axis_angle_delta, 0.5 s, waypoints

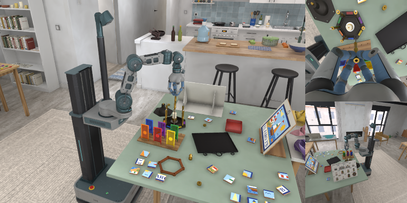R 530 165 1106, 0 0 -100, 52 -85 0, 9, tips 0 -13 156, 14 0 157, 0 14 157, -14 0 158. Base. Camera 950 -1283 1801, -34 82 -45, 92 38 0

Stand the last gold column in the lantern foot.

position: -0.1 0.2 -0.6; rotation: 0.30 0.77 0.56 0.2; gripper: 0.0; thumb: 0.0 1.2 -0.7; index: -2.2 0.1 -1.4; middle: 0.0 -2.3 -1.4; ring: 2.3 0.1 -1.5
base: 0.0 0.0 0.0
